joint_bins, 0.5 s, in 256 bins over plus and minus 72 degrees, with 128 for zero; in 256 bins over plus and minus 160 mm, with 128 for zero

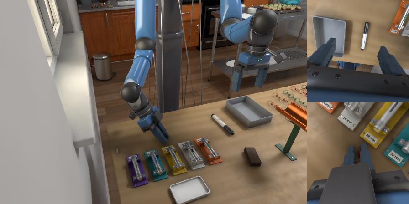R joints 31 7 79 36 -77 -79, 514 -331 870, 44 40 -80, 67 -74 0, 15. L joints -25 31 85 2 -111 -158, 564 -16 1053, 5 -6 -100, -7 -100 5, 94. Torso joints 802. Camera 1049 -581 1442, -77 30 -56, 38 92 -3

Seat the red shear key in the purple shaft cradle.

128 128 128 128 129 129 0 128 128 128 128 128 128 255 128
